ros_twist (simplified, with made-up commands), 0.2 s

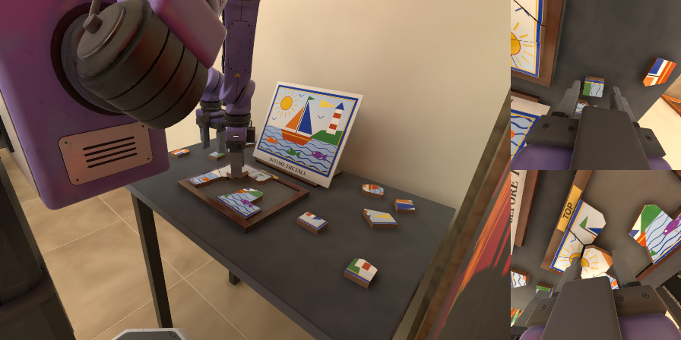R 403 -31 849, 0 0 -100, -77 -64 0, 58. L 461 147 844, 0 0 -100, -14 99 0, 57. Base. Camera -75 -531 1179, 66 60 -44, 68 -73 2

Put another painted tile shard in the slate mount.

right_twist: {linear: {x: 0.002, y: 0.002, z: -0.021}, angular: {x: 0.00, y: 0.00, z: 0.00}}
right_gripper: {position: 0.052}
left_twist: {linear: {x: 0.000, y: -0.007, z: -0.031}, angular: {x: 0.00, y: 0.00, z: -0.06}}
left_gripper: {position: 0.057}
cmd_vel: {linear: {x: 0.000, y: 0.000}, angular: {z: 0.00}}
